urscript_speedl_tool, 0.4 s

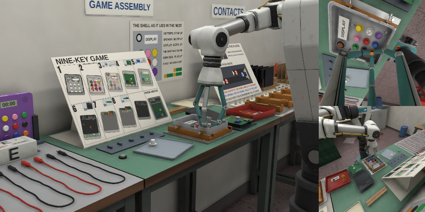R 159 338 1162, -5 100 -6, 63 -2 -78, 13, tips 0 -13 199, 12 6 199, -10 6 199. Camera 1151, 0 22 98, 100 -1 0

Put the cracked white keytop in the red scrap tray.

speedl(in_tool([-0.002, -0.001, -0.011, 0.00, 0.00, 0.00]), a=5)
rq_move(233)
set_thumb([0.000, 0.000, 0.000])
set_index([0.003, -0.001, 0.001])
set_middle([0.000, 0.000, 0.000])
